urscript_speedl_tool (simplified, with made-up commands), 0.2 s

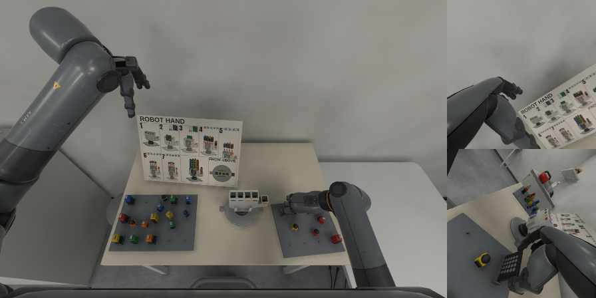R 261 725 273, -4 96 28, -100 -5 5, 34, tips 17 12 124, 27 80 125, 6 44 75, -13 40 67. L -233 339 435, 0 100 0, 0 0 -100, 96, tips 17 13 122, 29 -106 123, 6 -107 125, -18 -107 121. Base. Head 0 53. Camera 801, 0 79 61, 100 0 0

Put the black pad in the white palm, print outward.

right: speedl(in_tool([0.000, 0.000, 0.000, 0.00, 0.00, 0.00]), a=5)
right: rq_move(205)
right: set_thumb([0.004, 0.042, 0.001])
right: set_index([-0.001, -0.041, -0.004])
right: set_middle([0.000, 0.002, -0.017])
right: set_ring([0.000, 0.000, -0.015])
left: speedl(in_tool([0.000, 0.000, 0.000, 0.00, 0.00, 0.00]), a=5)
left: rq_move(0)
left: set_thumb([0.000, 0.000, 0.000])
left: set_index([0.000, 0.000, 0.000])
left: set_middle([0.000, 0.000, 0.000])
left: set_ring([0.000, 0.000, 0.000])
set_base([0.000, 0.000, 0.00])
set_head([0.00, 0.00])
